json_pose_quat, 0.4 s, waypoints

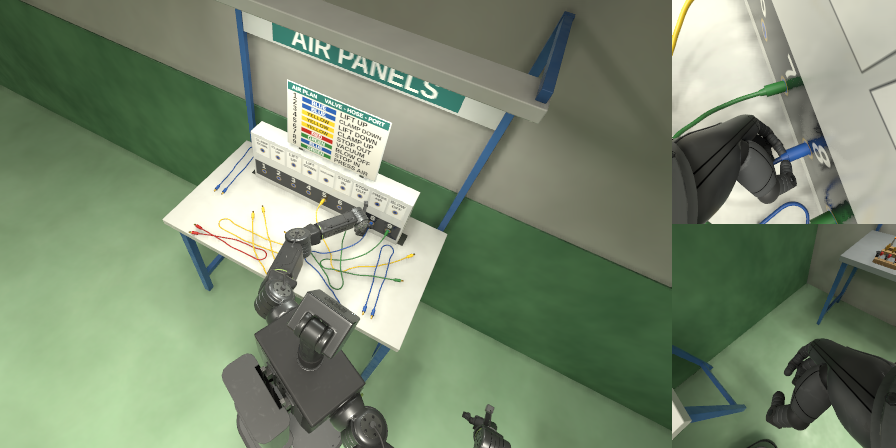R 390 -374 1052, 10 61 -78, 64 -64 -42, 14, tips 14 21 90, 14 58 92, 5 37 62, -8 34 56, -18 33 50. L 682 394 868, 73 -37 -58, 29 -60 75, 0, tips 14 -30 90, 15 -48 91, 6 -36 57, -8 -35 50, -17 -33 46. Base. Camera -123 -183 2212, 41 41 -81, 80 -60 10
{"right": {"position": [0.390, -0.374, 1.052], "rotation": [0.290, -0.892, -0.309, -0.156], "gripper": 0.014, "thumb": [0.014, 0.021, 0.090], "index": [0.014, 0.058, 0.092], "middle": [0.005, 0.037, 0.062], "ring": [-0.008, 0.034, 0.056], "little": [-0.018, 0.033, 0.050]}, "left": {"position": [0.682, 0.394, 0.868], "rotation": [0.333, 0.837, 0.297, 0.317], "gripper": 0.000, "thumb": [0.014, -0.030, 0.090], "index": [0.015, -0.048, 0.091], "middle": [0.006, -0.036, 0.057], "ring": [-0.008, -0.035, 0.050], "little": [-0.017, -0.033, 0.046]}, "base": [0.000, 0.000, 0.000]}

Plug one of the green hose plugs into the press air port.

{"right": {"position": [0.389, -0.374, 1.052], "rotation": [0.291, -0.892, -0.307, -0.157], "gripper": 0.015, "index": [0.014, 0.059, 0.092], "middle": [0.005, 0.037, 0.063]}, "left": {"position": [0.648, 0.400, 0.884], "rotation": [0.334, 0.837, 0.296, 0.317], "gripper": 0.015, "thumb": [0.014, -0.021, 0.091], "index": [0.014, -0.059, 0.091], "middle": [0.005, -0.037, 0.062], "ring": [-0.008, -0.033, 0.055], "little": [-0.017, -0.033, 0.050]}}
